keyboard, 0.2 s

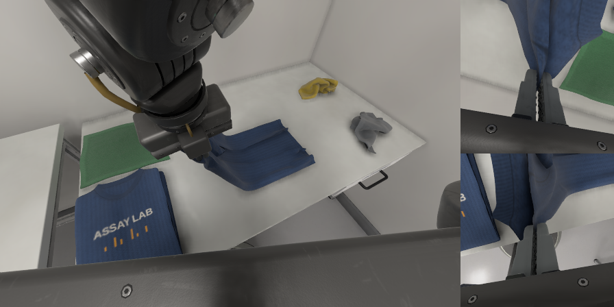R -54 251 179, 3 98 20, 90 -12 41, 2. L -158 259 410, 5 96 27, -90 16 -40, 5. Base. Head -5 55. Camera 1351, 0 82 57, 100 0 0

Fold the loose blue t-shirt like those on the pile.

R> x2 L> z2
